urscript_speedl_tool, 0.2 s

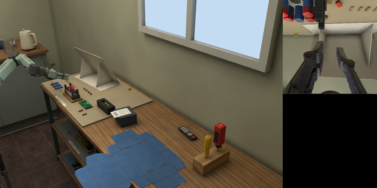R -600 826 1952, 72 47 51, -58 1 81, 27. Base. Camera 980, -1 45 89, 100 3 0

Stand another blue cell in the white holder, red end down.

speedl(in_tool([0.019, 0.146, 0.011, -0.02, 1.14, 0.01]), a=5)
rq_move(191)
set_base([0.000, 0.000, 0.00])
